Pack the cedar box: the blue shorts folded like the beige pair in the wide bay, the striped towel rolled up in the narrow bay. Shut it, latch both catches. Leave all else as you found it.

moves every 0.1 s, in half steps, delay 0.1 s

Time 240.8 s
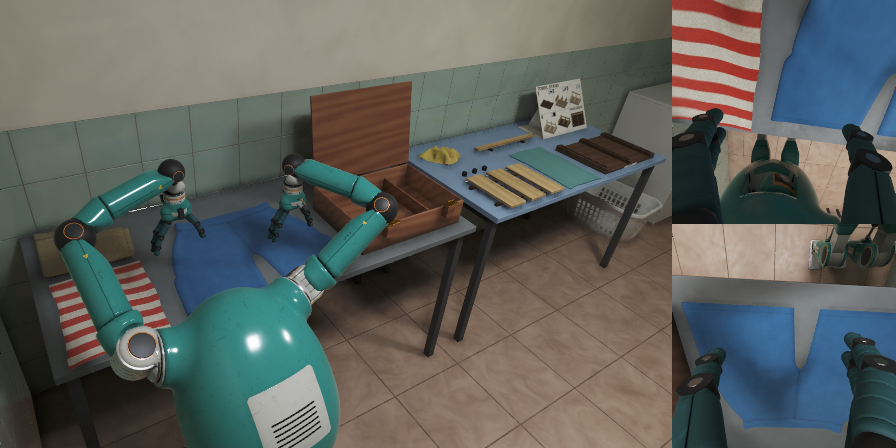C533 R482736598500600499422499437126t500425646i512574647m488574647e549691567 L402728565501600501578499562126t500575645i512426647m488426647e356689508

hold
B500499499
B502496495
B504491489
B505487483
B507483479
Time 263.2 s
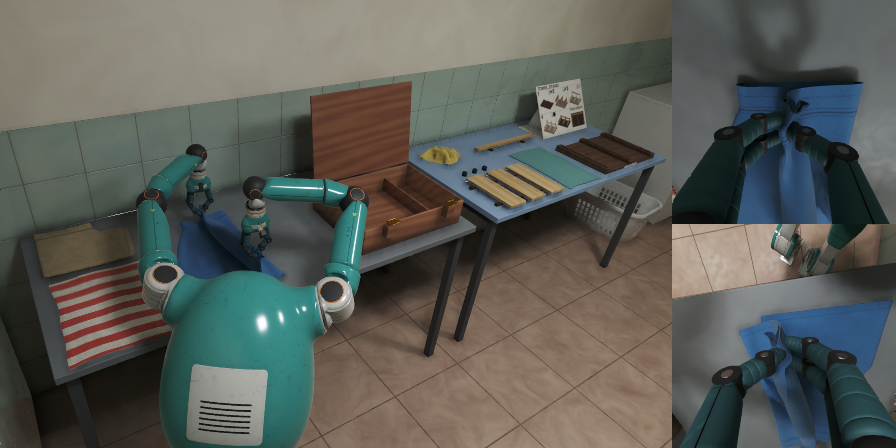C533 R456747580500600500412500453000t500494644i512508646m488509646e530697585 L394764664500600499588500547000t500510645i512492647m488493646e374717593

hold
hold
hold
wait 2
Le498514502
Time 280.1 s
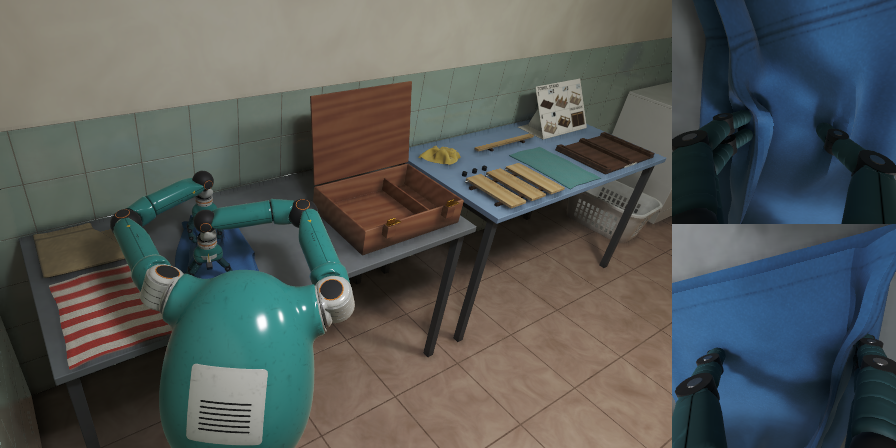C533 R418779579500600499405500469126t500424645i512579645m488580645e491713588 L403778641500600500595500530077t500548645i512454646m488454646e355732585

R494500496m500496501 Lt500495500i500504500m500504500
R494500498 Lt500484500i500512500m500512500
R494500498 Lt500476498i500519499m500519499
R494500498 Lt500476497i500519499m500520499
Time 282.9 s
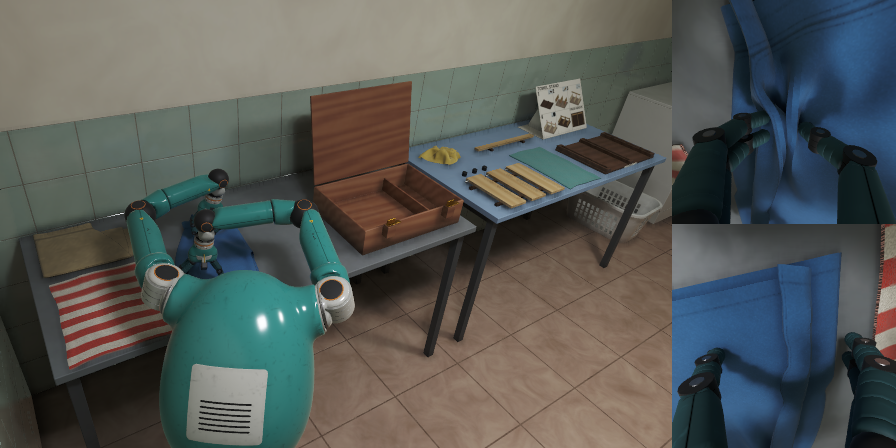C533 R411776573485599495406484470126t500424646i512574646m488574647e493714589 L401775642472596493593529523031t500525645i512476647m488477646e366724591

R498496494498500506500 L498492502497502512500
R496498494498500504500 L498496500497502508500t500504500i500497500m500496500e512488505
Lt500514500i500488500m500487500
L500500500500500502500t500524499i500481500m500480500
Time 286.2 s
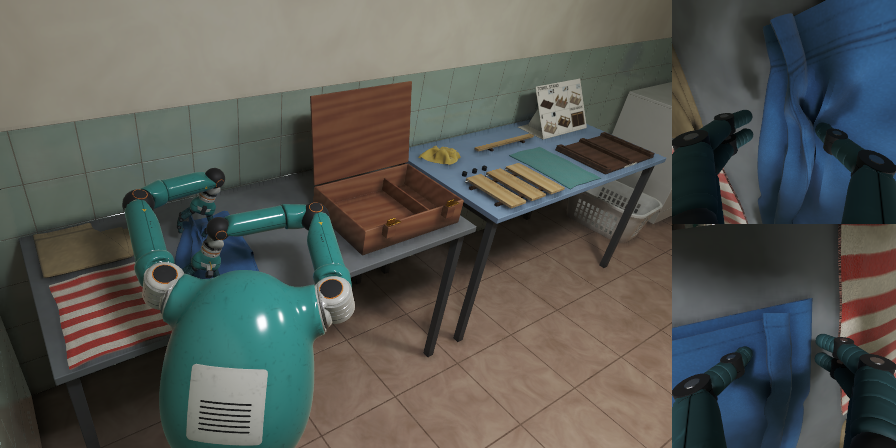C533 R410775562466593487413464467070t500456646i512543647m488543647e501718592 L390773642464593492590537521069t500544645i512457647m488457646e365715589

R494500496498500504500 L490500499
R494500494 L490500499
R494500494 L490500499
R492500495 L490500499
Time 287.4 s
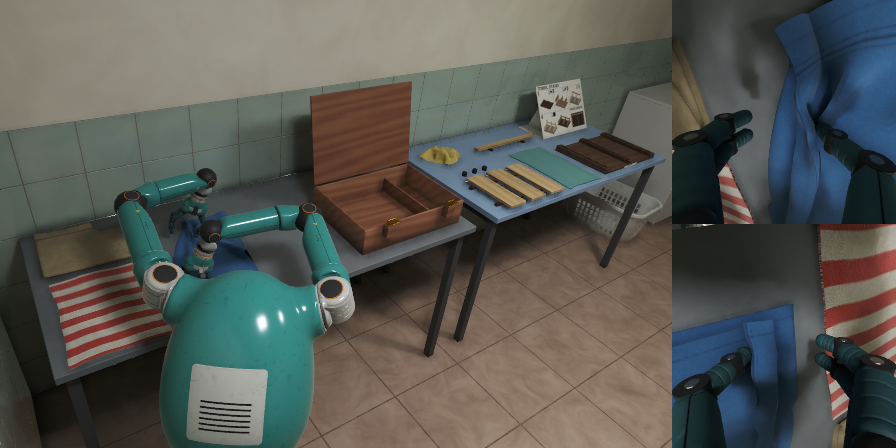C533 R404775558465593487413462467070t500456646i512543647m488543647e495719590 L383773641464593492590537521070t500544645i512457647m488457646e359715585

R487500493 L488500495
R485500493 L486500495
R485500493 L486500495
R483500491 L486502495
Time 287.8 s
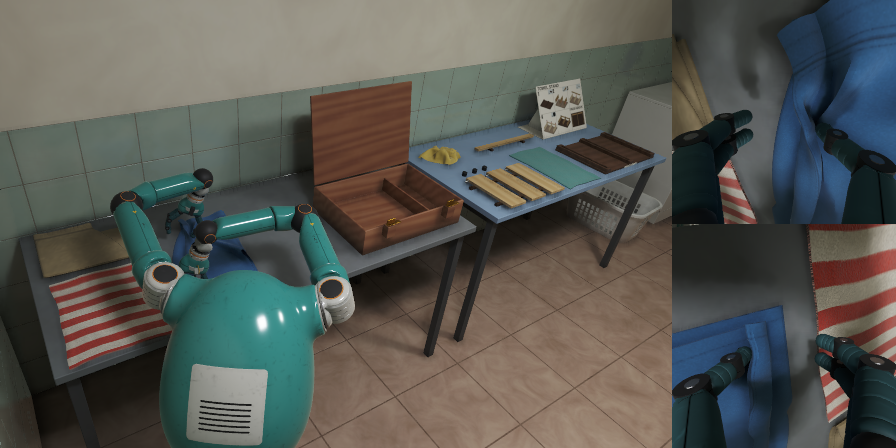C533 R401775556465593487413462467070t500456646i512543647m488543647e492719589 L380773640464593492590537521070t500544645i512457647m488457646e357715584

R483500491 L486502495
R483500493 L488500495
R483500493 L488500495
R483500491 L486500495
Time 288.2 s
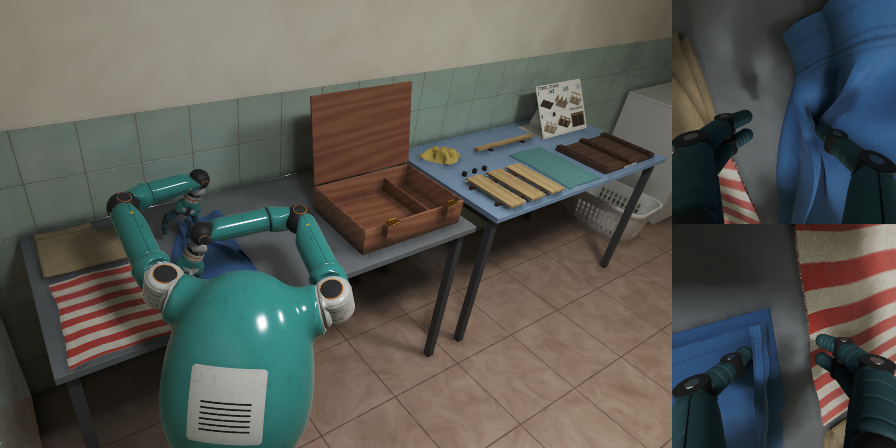C533 R397774555465593487413462467070t500456646i512543647m488543647e488719588 L377773638464593492590537521070t500544645i512457647m488457646e355715582

R481500491 L486500495t500499501
R483502493e483490491 L488500495
R488500495e487490493 L490500495
Re492500497 Lt500499500
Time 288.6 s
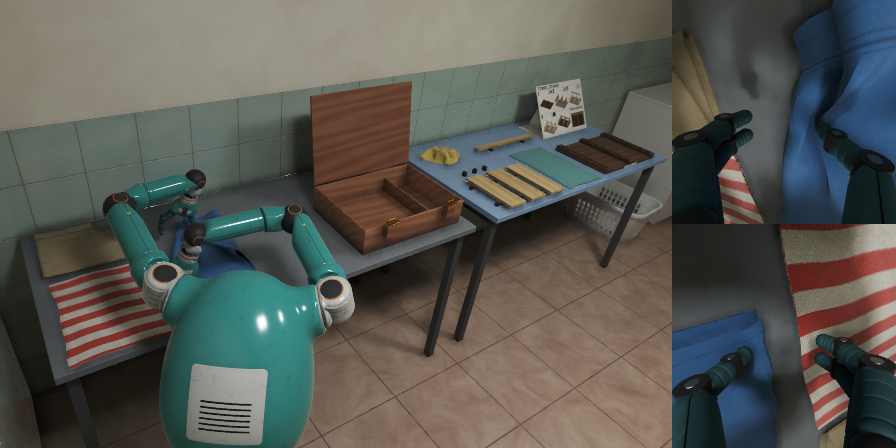C533 R394775553465593487413463467070t500456646i512543647m488543647e484718586 L375773637464593492590537521070t500544646i512457647m488457646e353714581

hold
hold
hold
Lt500499499
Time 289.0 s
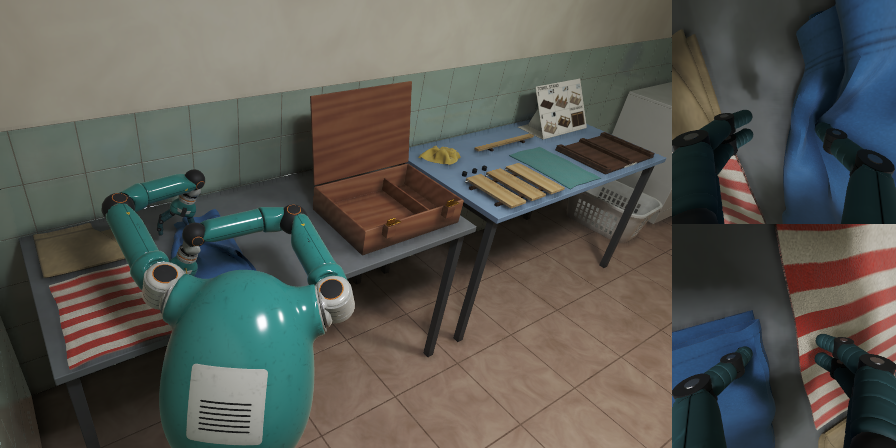C533 R394774553465593487413462467070t500456646i512543647m488543647e484718586 L374773637464593492590537521070t500544646i512457647m488457646e353714581

hold
R500502502 L504502502
R500504502 L508504503
L510504503500502500500
R498502500 L512504503
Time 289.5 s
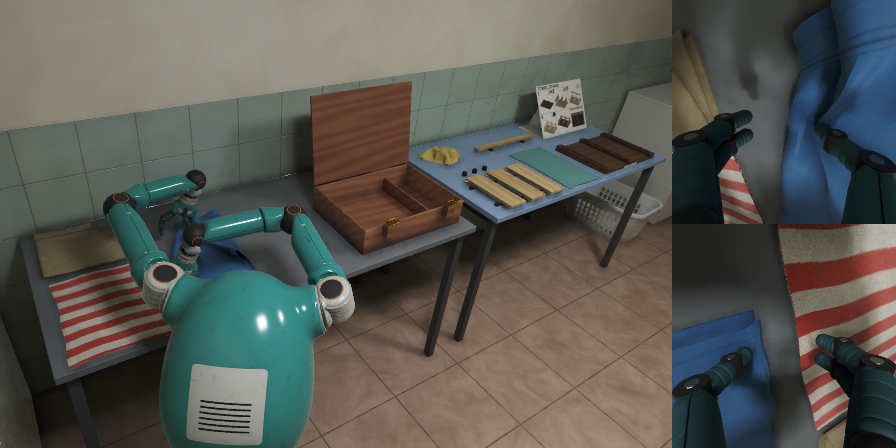C533 R394775553465593487413462467070t500456646i512543647m488543647e484718586 L376774638464593492590537521069t500543645i512457647m488457646e354715582

R498502500 L512502503t500501500
L512502503
L514500503
L514500503t500501501
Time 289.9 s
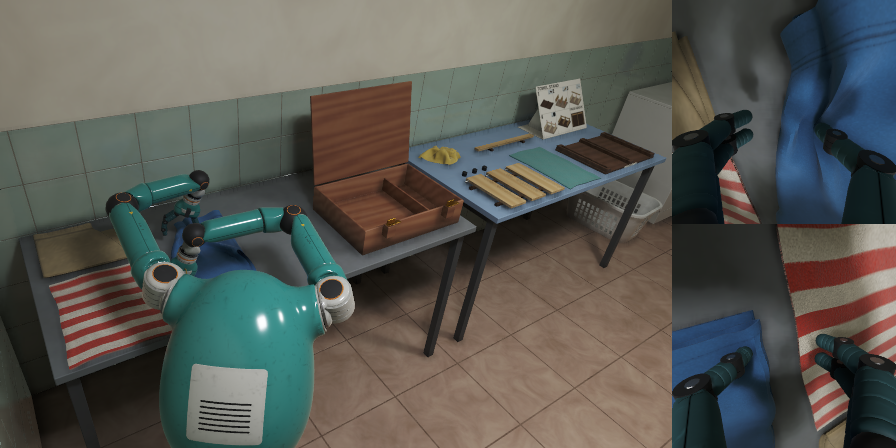C533 R394775553465593487413462467070t500456646i512543647m488543647e484718586 L379774638463593492591537520069t500543645i512457647m488457646e355715583

L512500503
L512500505t500501501
L512500505t500502500
L514502503
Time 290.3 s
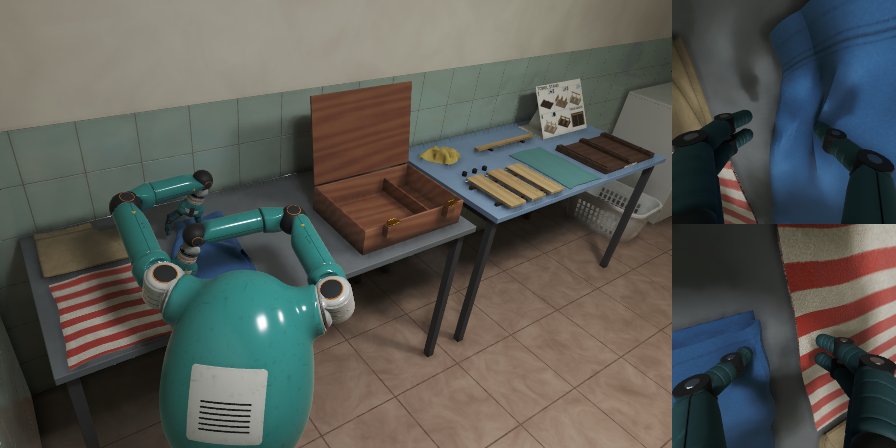C533 R394775553465593487413462467070t500456646i512543647m488543647e484718586 L381774639464593492591537520069t500543646i512457647m488457646e357715584

L514502503
Rt500500499 L514500505
L514500505
L514500505t500503500
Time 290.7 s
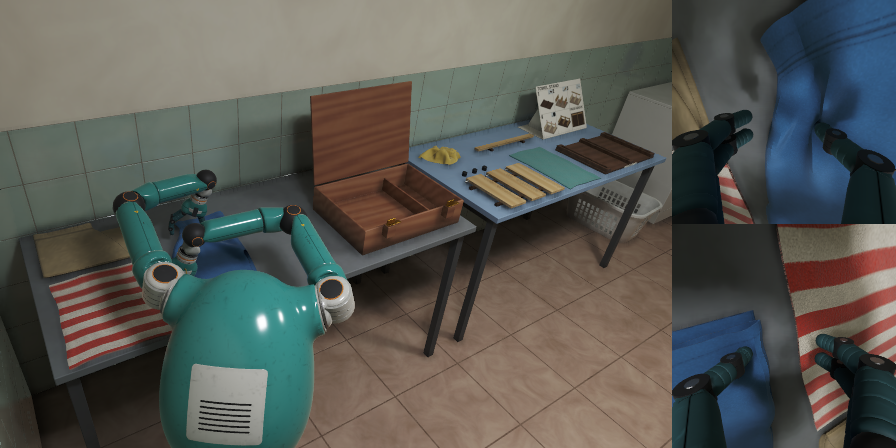C533 R394775553465593487413462467069t500456645i512543647m488543647e484718586 L385774640464593492591537520069t500544646i512457647m488457646e360715586

L512500503
L512502503
Rt500499501 L510502503
hold
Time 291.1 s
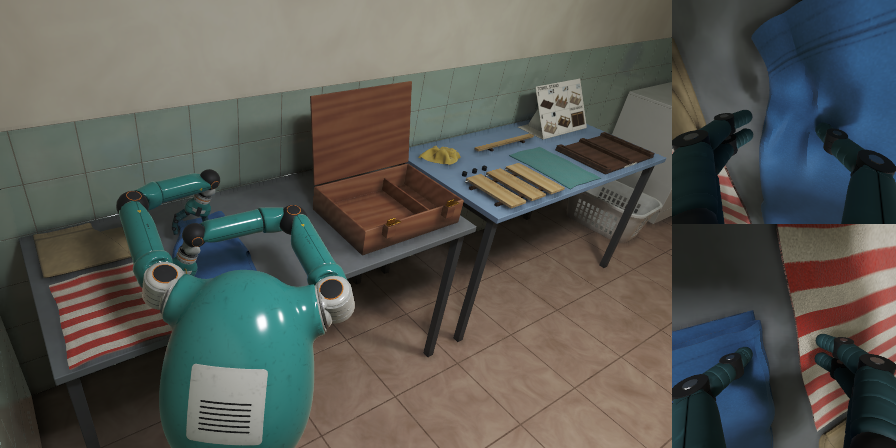C533 R394775553465593487413462467070t500456645i512543647m488543647e484718586 L387774641464593492591537520070t500544646i512457647m488457646e362716587

hold
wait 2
R500496500t500502500i500499500m500499500 L500496500t500499500i500501500m500501500
R500490500t500508500i500494500m500494500 L500490500t500493500i500506500m500506500
R500482502t500503500i500498500m500498500 L500482500t500497500i500502500m500502500
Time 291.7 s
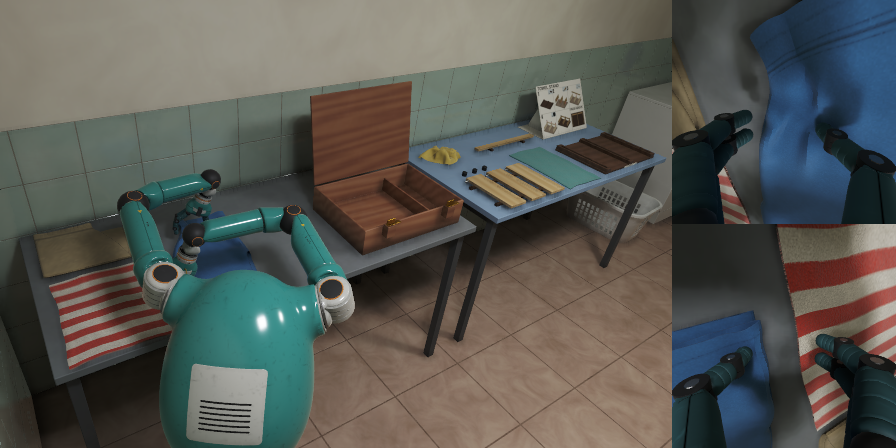C533 R394774553465593487413462467069t500456646i512542647m488542647e484718586 L387774641464593492591537520069t500544646i512458647m488457646e362715587

R502476502t500509499i500492499m500492499 L498476500t500491499i500507500m500507500
R502474502t500498500i500501500m500501500 L498472500t500501500i500499500m500499500
R502472502t500498500i500501500m500501500 L500472500i500499500m500499500
R504478502502498498500 L500476502500498500500
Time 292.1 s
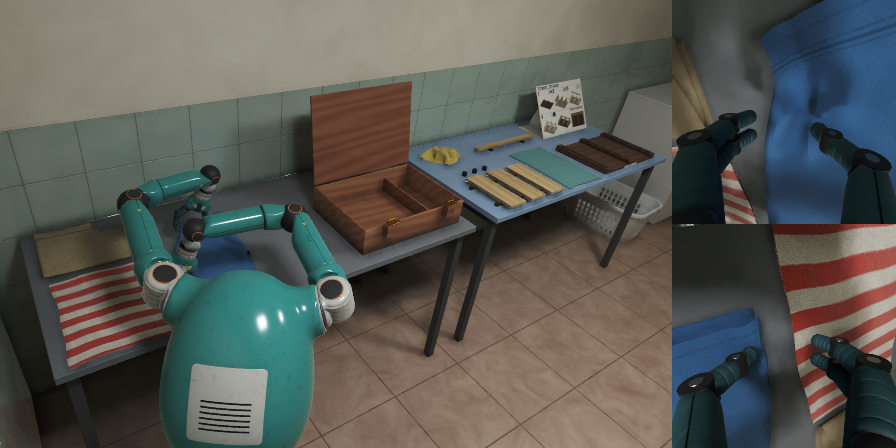C533 R394769554465593487413462467059t500462645i512538646m488538646e485715586 L387768641464593492591537520059t500538645i512462647m488462647e362713587

R506486504502496498500 L500484500500496500500
R506490504502490498500 L502492500502490498500
R509492507504484496500 L502496500504482496500e502490498
R511494509506482496500 L504496498506480496500
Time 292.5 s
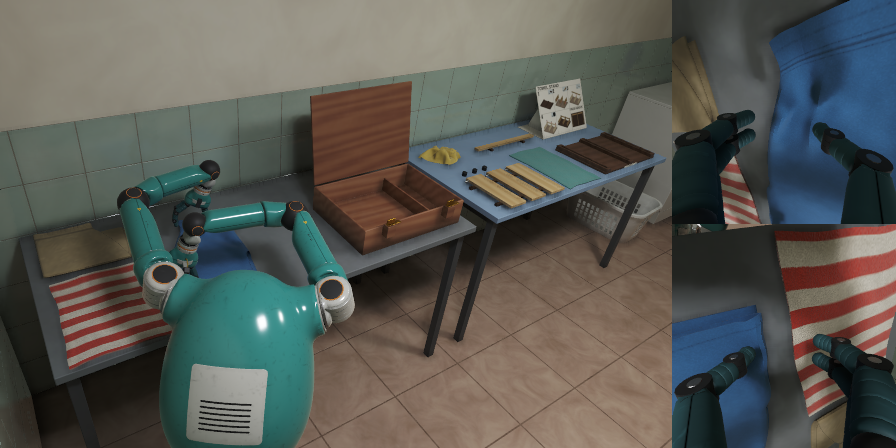C533 R395766555467593486415464462063t500459646i512540646m488540647e485714586 L388765641465593491590536526064t500541646i512460647m488460646e362711586

R515496509506484496500 L506496498506480496500
R519496511506484496500 L508498497504480496500
R521496515504482496500 L508498497504480496500
R523496516504482496500 L512498495506482496500
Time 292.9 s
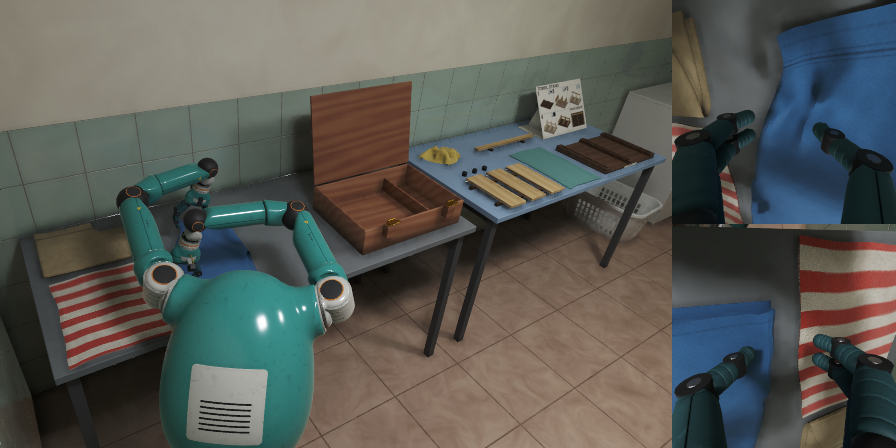C533 R399765557472595486420469449063t500459646i512540646m488540647e487714587 L389764640470595489586532541064t500541646i512460647m488460646e362711586

R527496518506482496500e516494505 L512498493506482498500
R531496520506484496500e522492506 L514496493504480496500
R534496522506484496500e521496507 L518496495504480496500
R536496524504482496500e525500508 L518498495506480496500
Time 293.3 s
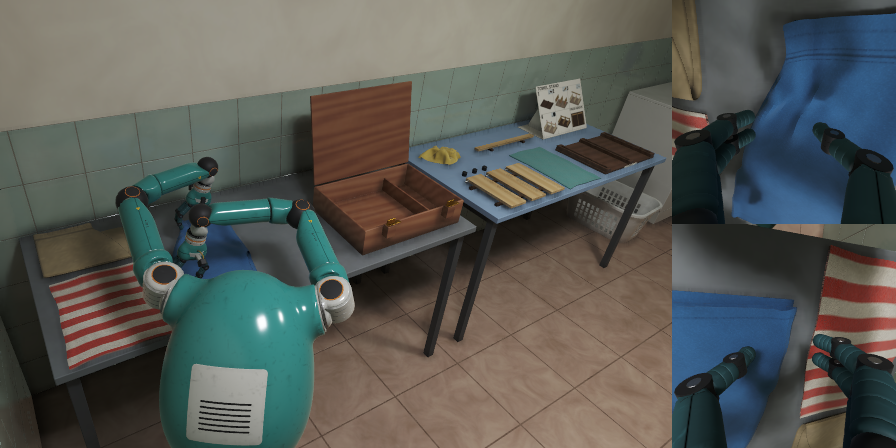C533 R405764561476596487426473438063t500459646i512540646m488540647e492713588 L392763639475596489579527554064t500541646i512460647m488460646e362710586

R540498525504482496500 L519500491506480496500
R542498527506484496500 L521498491506480496500
R544498529506484494500 L523498490504482496500
R548496531506482494500 L523498490504482496500
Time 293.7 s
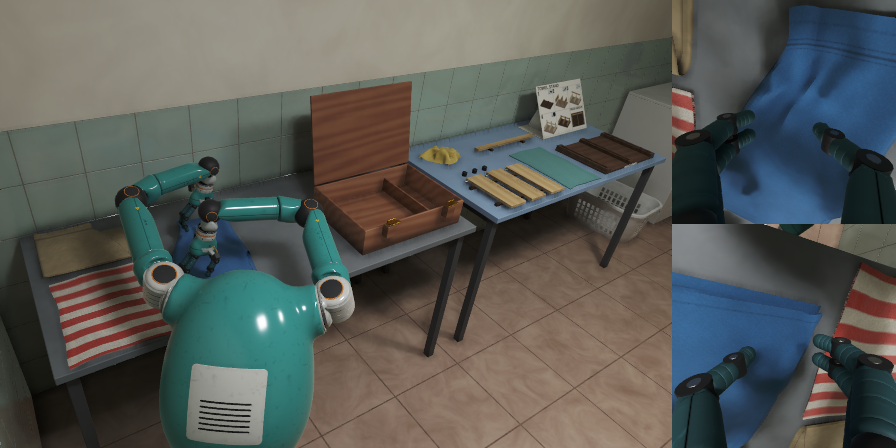C533 R414764567481597488434478428063t500459646i512540646m488540647e499714590 L397763637479597489571523567064t500541646i512460647m488460646e362710585

R550496533506482496500 L525498488506480496500
R554498534504484496500 L527498488506480496500
R557498536504484496500 L529498488504480496500
R559498538506482494500e550498505 L531498488504482496500
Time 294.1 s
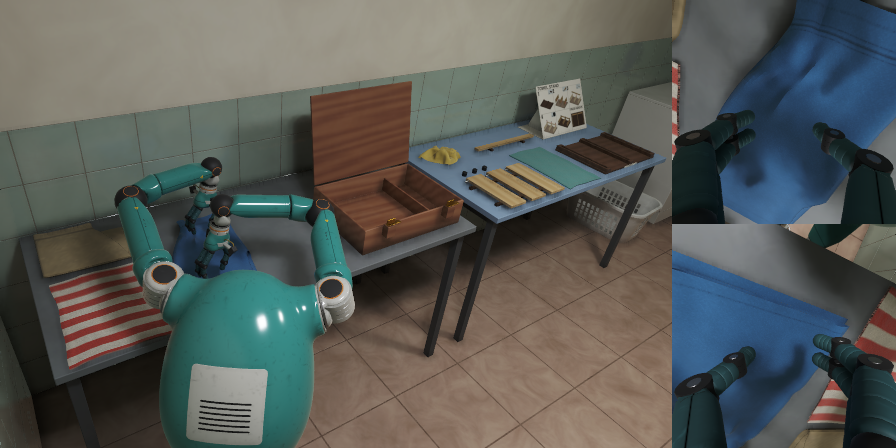C533 R426763575485598489444482419063t500459646i512540646m488540647e509715592 L402763635484598490561518577064t500541646i512460647m488460646e362710585

R561498540506482494500e550492501 L533498486506482496500
R565498540506482496500e552498500 L535500486506480496500
R567498541506484496500 L533500486504480496500
R569496545506484496500 L537496485506482494500
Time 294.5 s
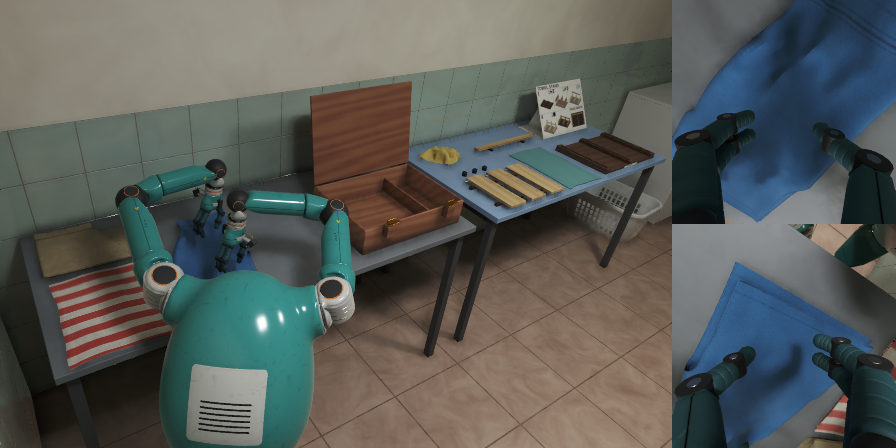C533 R440762584490599492455488411063t500459646i512540646m488540647e521715593 L410763632488599492549513586064t500541646i512460647m488460646e362709585

R573500545504482494500 L537502483506480496500
R575498547504482494500 L539500483506480496500
R578498549506484494500 L541500483504482496500
R580498551506484496500e563502486 L541498481504480496500
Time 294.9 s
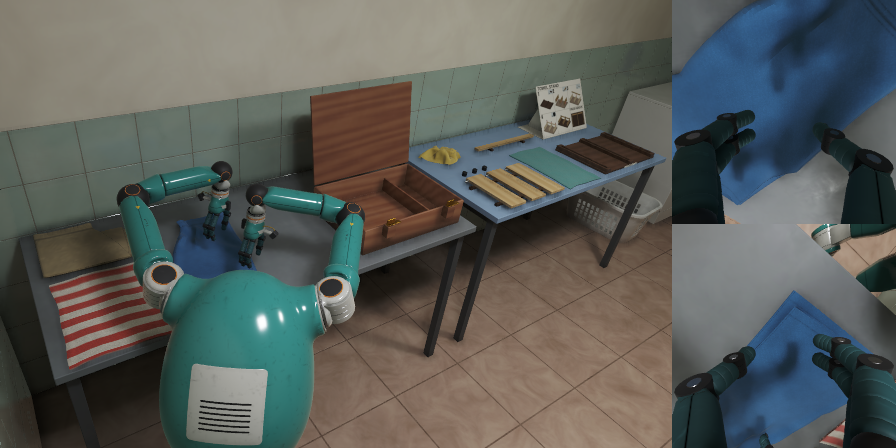C533 R456762594494600494467492406063t500459646i512540646m488540647e534717592 L419763628493600494536508593064t500541646i512460647m488460646e364708586

R582500552506482496500e559502484 L543500481506480494500
R584500552506482494500e557502482 L545500481506480494500
R584498552506484496500 L545500483504482496500
R580500551504486496500 L541500483504484496500
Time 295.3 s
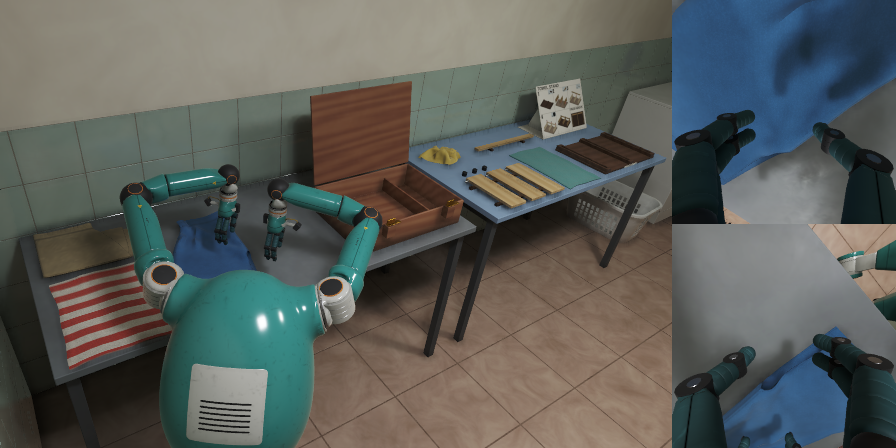C533 R474762606498600498480497402063t500459646i512540646m488540647e548718588 L428762624497600497522503598064t500541646i512460647m488460646e367707587

R571500543504488496500 L537500485504486496500
R552498532504490496500 L527500488502488498500
R536498524502492498500 L517500491502492498500
R519500513 L510500495
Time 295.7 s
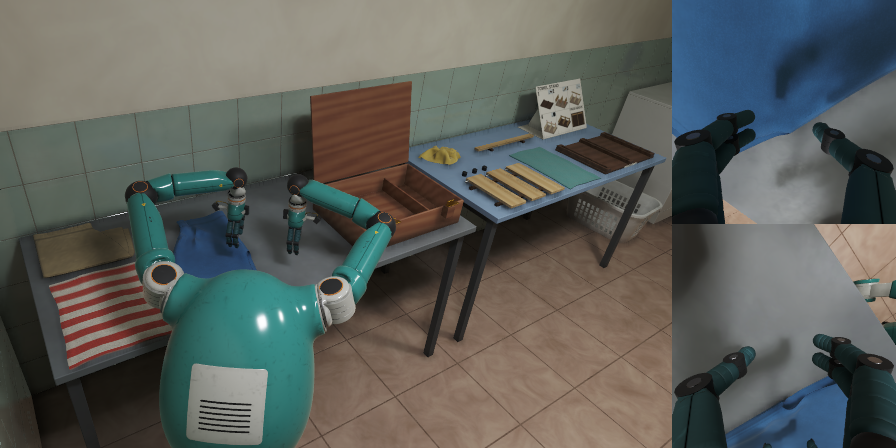C533 R488762615500600500488500401063t500459646i512540646m488540647e555719585 L436763621499600499512501599064t500541646i512460647m488460646e369706588

hold
hold
hold
B500499503
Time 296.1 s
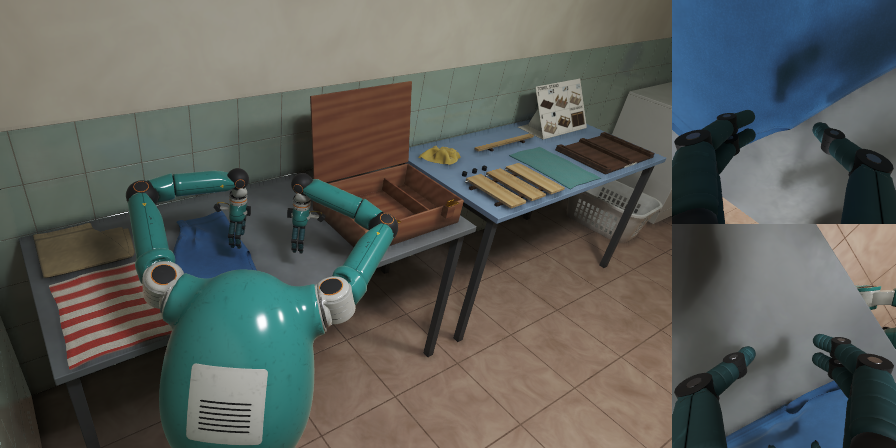C533 R489762616500600500489500401063t500459646i512540646m488540647e555719584 L437762621500600500511500599064t500541646i512460647m488460646e369706588

B501496512
B502493525
B503489538
B504485549
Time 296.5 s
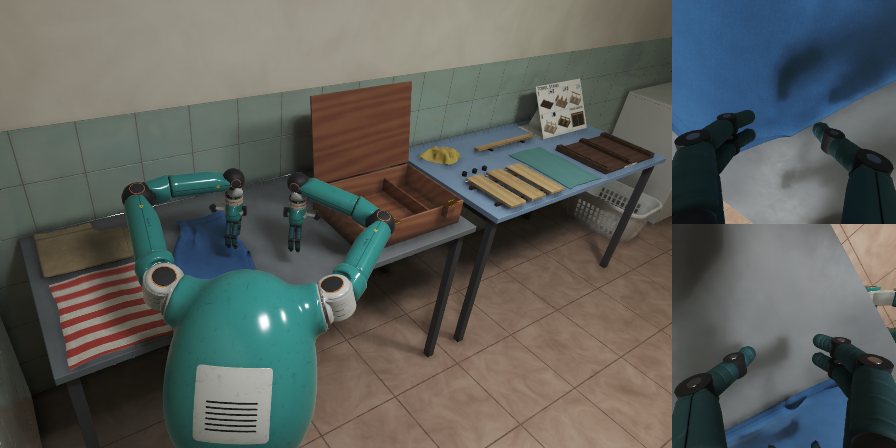C533 R483762618500600500496500400063t500459646i512540646m488540647e551719592 L430763620500600500504500600064t500541646i512460647m488460646e366706582

B506482559
B507480566
B507479571
B507478574
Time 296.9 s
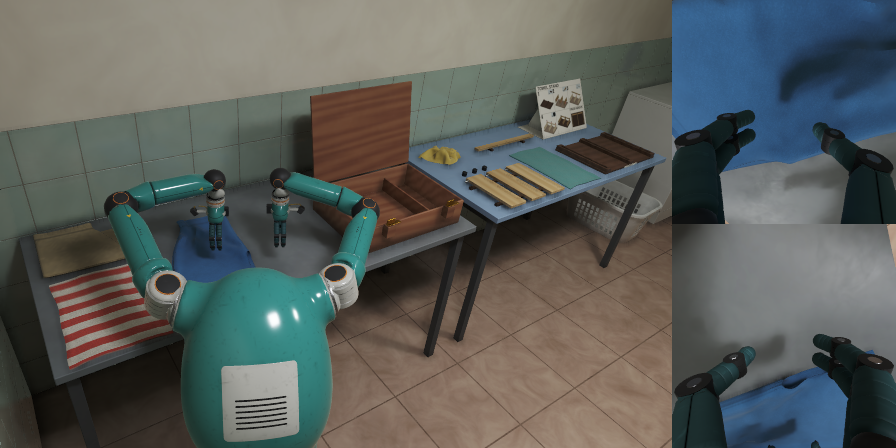C533 R466762624500600500516500401063t500459646i512540646m488540647e538719611 L414763615500600500485500599064t500541646i512460647m488460646e358706565

B507478575
B506479572
B506480567
R500500500502500500500 B506482560
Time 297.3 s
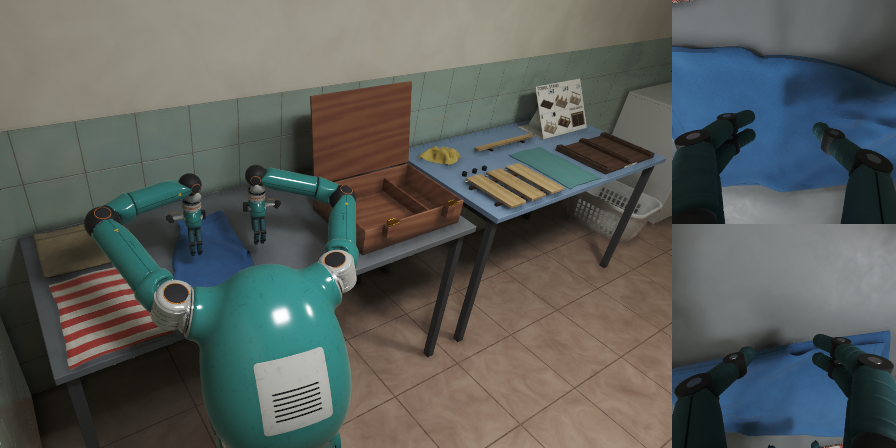C533 R446762625500600500537500407063t500459646i512540646m488540647e519719628 L397763605500600500463500593064t500541646i512460647m488460646e353706544

B505485552
B503488541
B502492529
B501495516
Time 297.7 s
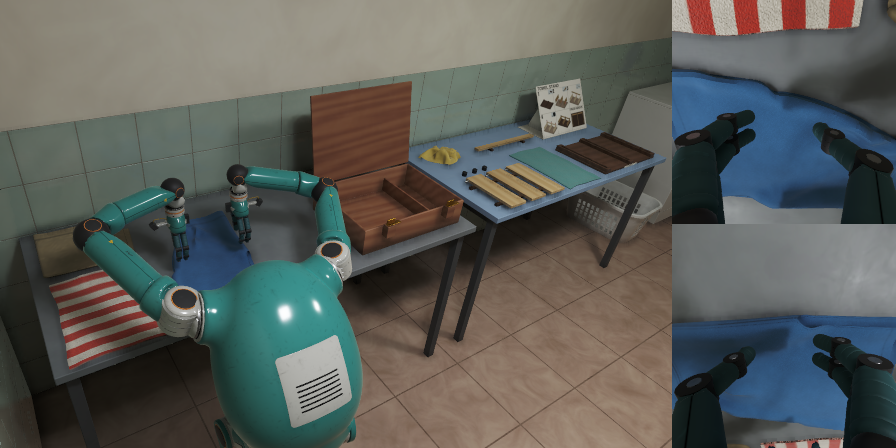C533 R435762624500600501549501413063t500459646i512540646m488540647e506719636 L388763597500600500451500587064t500541646i512460647m488460646e353706531

hold
hold
hold
hold
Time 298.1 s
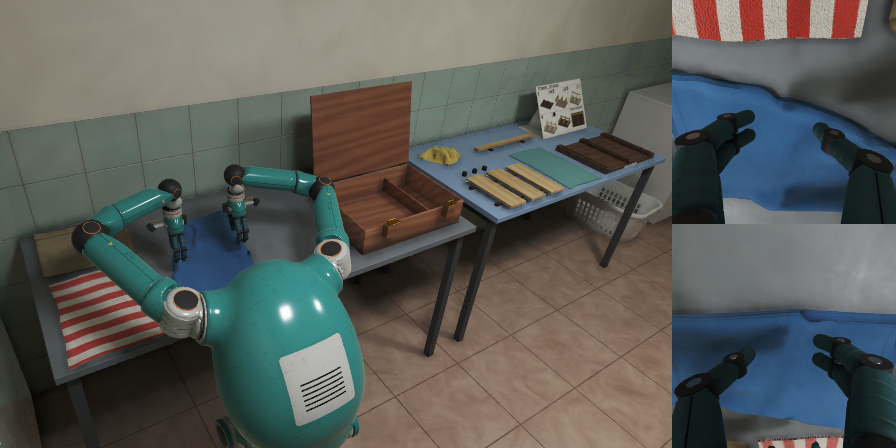C533 R434762624500600501550501413063t500459646i512540646m488540647e505719637 L388763597500600500451500587064t500541646i512460647m488460646e353706531

hold
R500514498 L502512502
R498528496 L506526502
R498538496 L508534501
R498540496500502500500 L508534503
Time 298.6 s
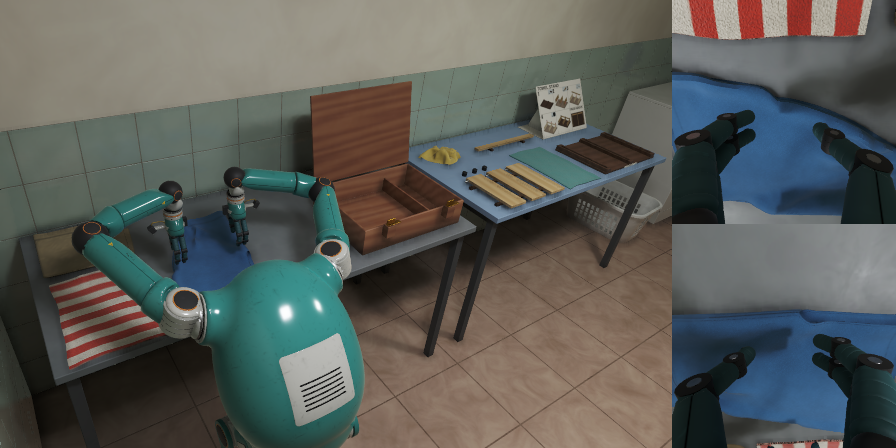C533 R434766623500600501550501413063t500459646i512540646m488540647e505722637 L389766597500600500451500587064t500541646i512460647m488460646e353708532

R498542494 L506536502
R498542494 L506536502
R500538496498500500500 L506534502500502500500
R500532496 L506528504
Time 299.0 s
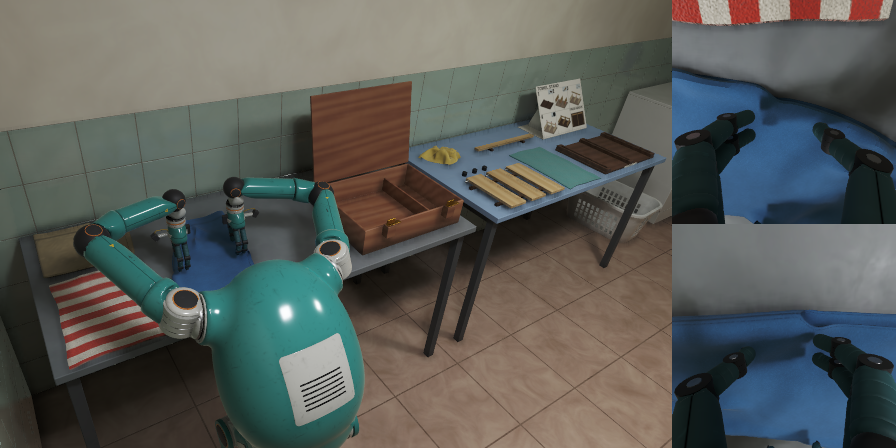C533 R433775622500600500549500413063t500459646i512540646m488540647e505726638 L390774598500600499451501587064t500541646i512460647m488460646e353712533

R500518498 L504516502
L502506500
R498500500
hold
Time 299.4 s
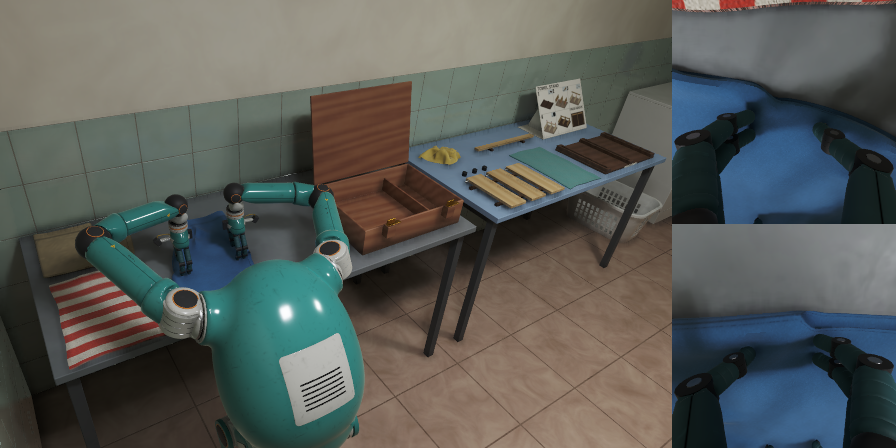C533 R433778622500600500549500413063t500459646i512540646m488540647e505728638 L391777598500600499451500587064t500541646i512460647m488460646e353713534

hold
R500504500 L500504500
R500506498 L500506500
R500508498 L500508500
R500508500 L500510500
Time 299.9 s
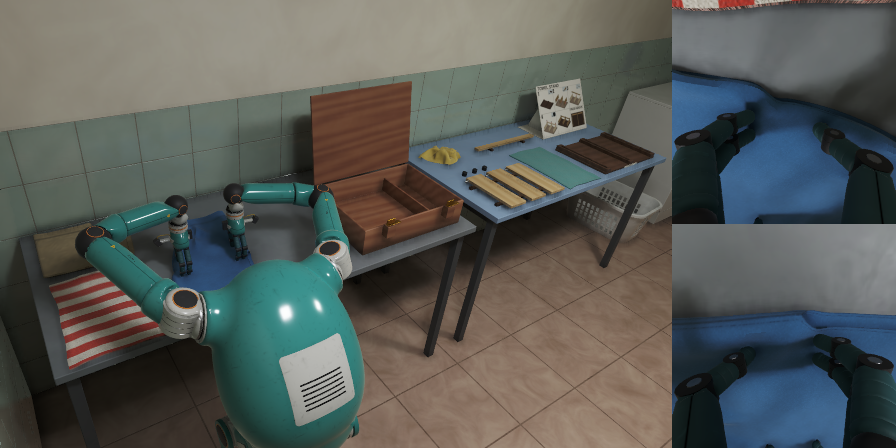C533 R433779622500600500549500413063t500459646i512540646m488540647e505728638 L391778598500600499451500587064t500541646i512460647m488460646e353713534

R500510500 L500510500
hold
hold
hold
Ri500501501
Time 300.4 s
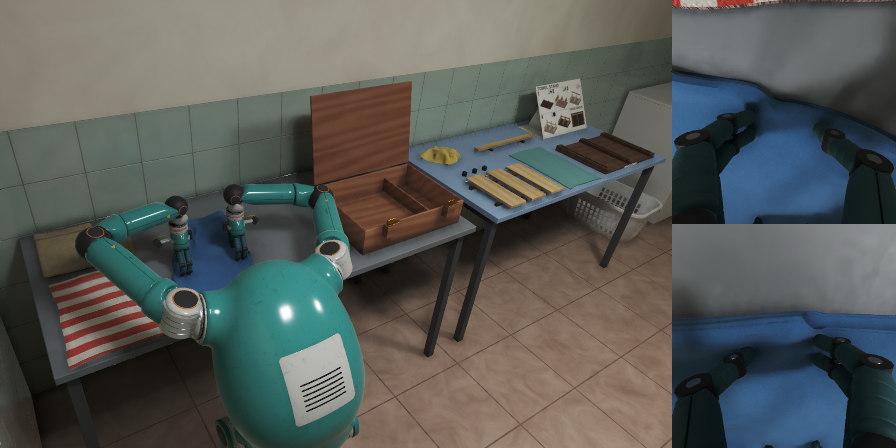C533 R433780622500600499549499413063t500459646i512539647m488539647e505728638 L391778598500600500451500587064t500541646i512460646m488460646e353714534

Rm500502501
Ri500502501
Lm500500501
Rm500502500
hold
Li500499501m500499501
hold
Ri500502500
Li500499500
Rt500504500i500497500m500497500 Lt500496500i500504500m500504500
Rt500505500i500495500m500495500 Lt500495500i500505500m500505500
R500508500 L500508500
Rt500505500i500495500m500495500 Lt500495500i500505500m500505500
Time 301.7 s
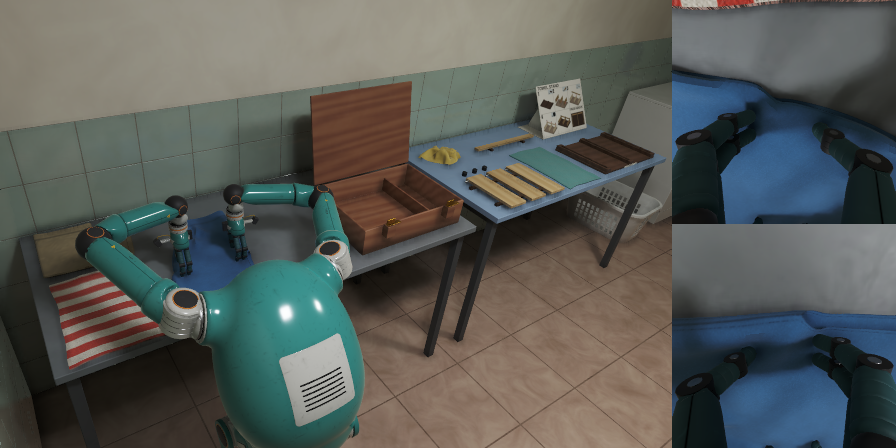C533 R433780621500600499549499413059t500461646i512538646m488538646e505729638 L391778598500600499451501587060t500539646i512462647m488462647e353714534

Rt500505500i500495500m500495500 Lt500495500i500505500m500505500
R500510502t500505500 Lt500495500i500505500m500505500
Rt500505500i500495501m500495501 Lt500495500i500505500m500505500
R500508502t500505500 L498510500t500495500i500505500m500505500
Rt500506500i500495501m500495501 Lt500495500i500505500m500505500
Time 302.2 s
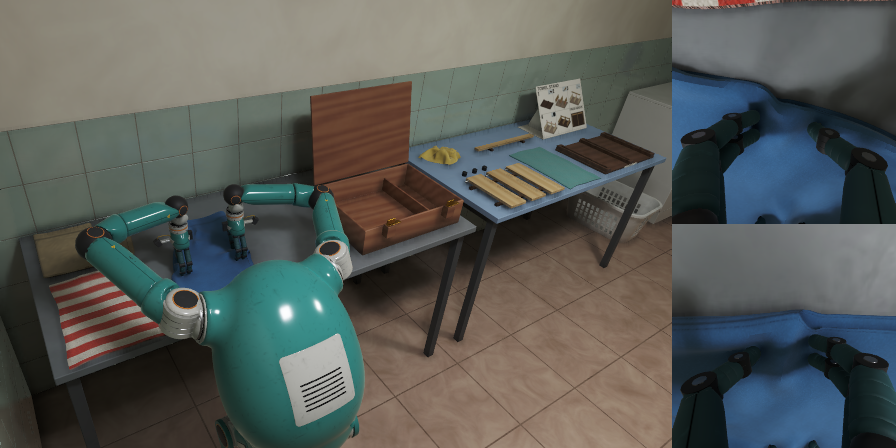C533 R433780621500600499549499413050t500466646i512534647m488534647e505729638 L391778598500600500451500587051t500534646i512466647m488466647e353714534

Rt500506500i500495500m500495500 Lt500495500i500505500m500505500
Rt500506500i500494500m500495500 Lt500495500i500505500m500505500
Rt500506500i500494500m500495500 L498508500t500494500i500505500m500505500
Rt500506500m500495500 Lt500494500i500505500m500505500
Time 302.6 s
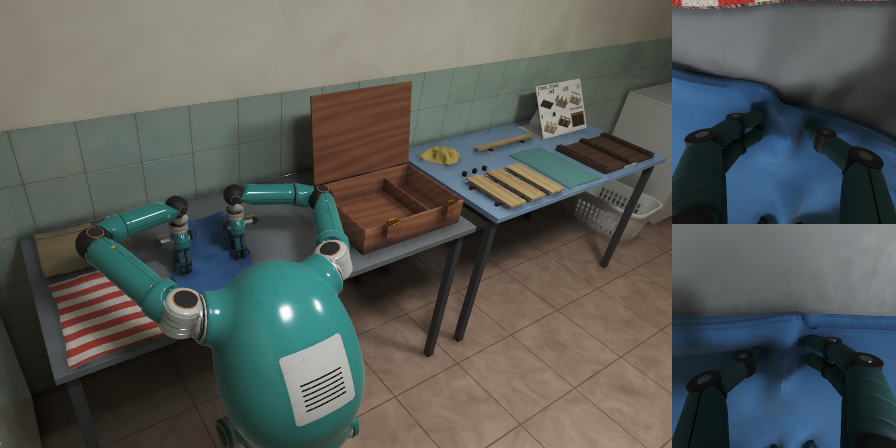C533 R433780621500600499549499413042t500471646i512530647m488530647e505729638 L391778598500600500451500587043t500530646i512470647m488470647e353714534

Rt500506500i500494500m500495500 Lt500494500i500505500m500505500
Rt500507499m500495500 Lt500494500i500505500m500505500
R500508504t500507499i500494500m500495500 L498510502t500494500i500505500m500505500
Rt500507499m500495500 Lt500494500i500505500m500505500
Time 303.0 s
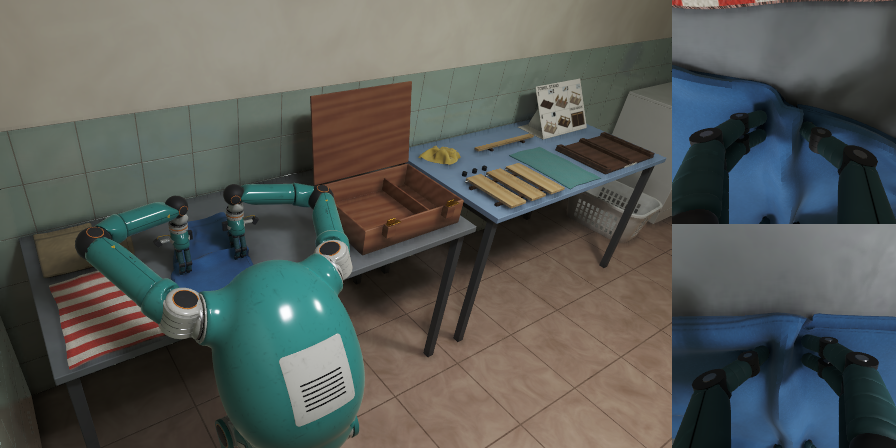C533 R433780621500600500549500413032t500477646i512526647m488526647e505728638 L391778598500600500451500587033t500524646i512474647m488474647e353714534

Rt500506500i500495500m500495500 L498510500500500500500t500494500i500505500m500505500
Rt500505500i500495500m500495500 Lt500494500i500505500m500505500
Rt500505500i500495500m500495500 L498508500t500494500i500505500m500505500
R500510502t500506500i500495500m500495500 Lt500494500i500505500m500505500
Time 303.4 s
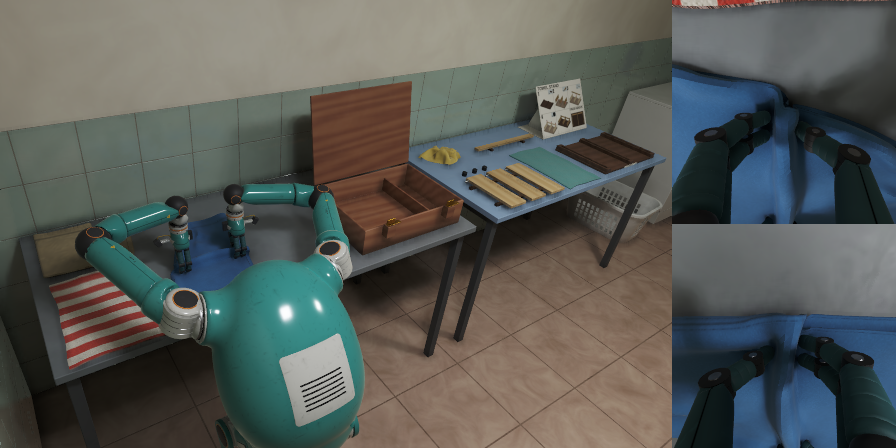C533 R433780621500600500549500413023t500481646i512522647m488522647e505728638 L391778598500600500451500587023t500519646i512479647m488478647e353714534

Rt500506500i500494500m500495500 Lt500494500i500505500m500505500
Rt500506500m500495500 L498510500t500494500i500505500m500505500
Rt500507499i500494500m500495500 Lt500494500i500506500m500505500
Rt500502499i500494500m500495500 Lt500499500i500506500m500505500
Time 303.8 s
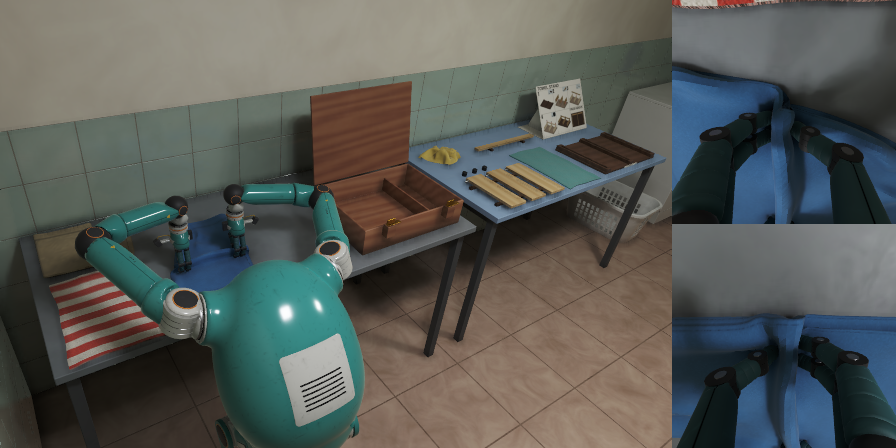C533 R433780621500600500549500413014t500487646i512518647m488518647e505728638 L391778598500600500451500587013t500513646i512483647m488482647e353714534

R502508502i500494500m500494500 Li500506500m500506500
Ri500496499 L498510500t500500499i500507499
R500510502i500499499m500494499 Li500507499m500507499
Rm500493499 Li500507499m500507499
Rt500501500 L498508502i500507499m500507499
Rm500499500 Lt500495498i500505498m500505498
Rt500512495i500491497m500492496 Lt500484493i500513494m500512495
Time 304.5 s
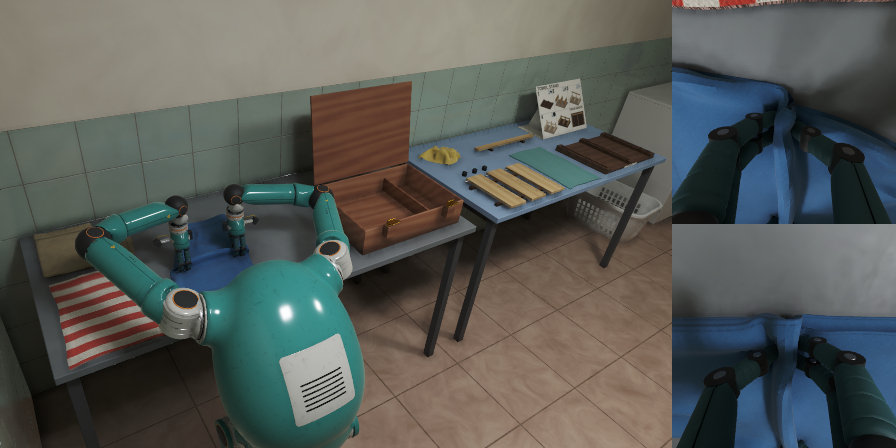C533 R433780621500600500549500413012t500485646i512516647m488513647e505728638 L391778598500600500451500587010t500515646i512488648m488487647e353713534

Rt500522490i500484494m500484493 L498510502t500475487i500520490m500519491
Rt500528485i500478491m500478490 Lt500473485i500522489m500521490
Rm500480491
Ri500481492 Li500520491
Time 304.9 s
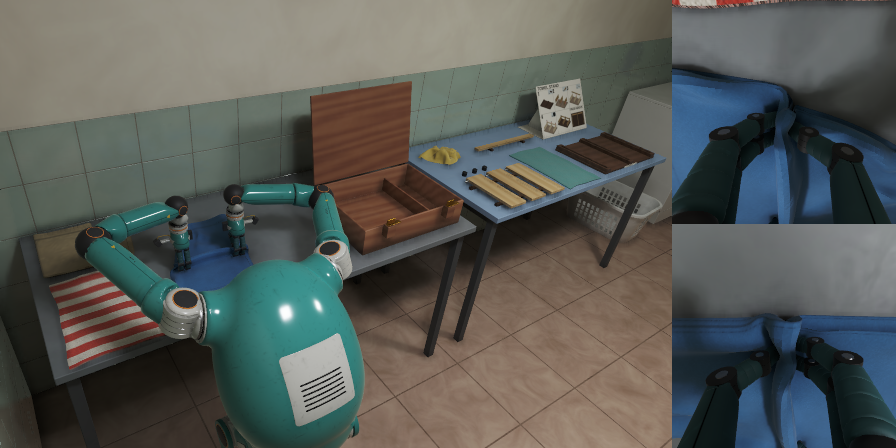C533 R433780622500600500549500413006t500488645i512512645m488510646e505729638 L391778598500600500451500587005t500512644i512490646m488490646e353714534

R502510500 Lm500519491
L498510500
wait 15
R500508502 L500508498
R500500502 L500500498
R502490500502500500500 L498490500500500500500
R502476500 L498476500502498502500
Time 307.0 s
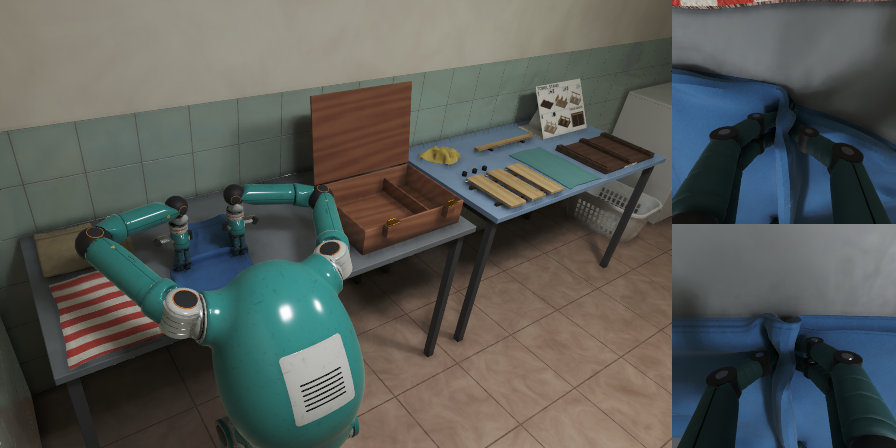C533 R433779622500600500549500413005t500488645i512512645m488510646e505728638 L391778598500600500451500587004t500512644i512491646m488490646e352713534

R500462500504500502500 L500464500504498502500
R500458502 L502458500504500502500
R500458502502500502500 L500458500502500502500
R500458502504500502500 L500460500502498502500
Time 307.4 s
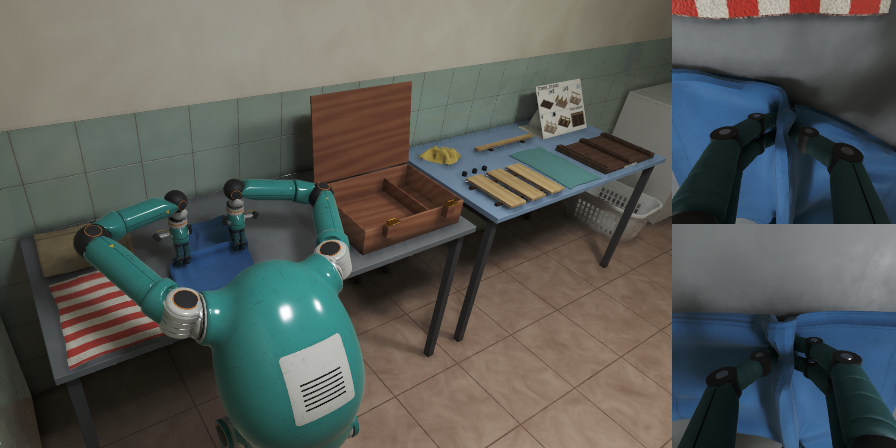C533 R433772622499600502549503413005t500489645i512511645m488510646e505724638 L391770598499600503451497587004t500512644i512491646m488490646e353709532

R500458500m500481491 L500458500504498502500
R500460500502500502500 L500458498
R500458500504498502500 L498460498502500502500
R500458500 L500460500502498502500
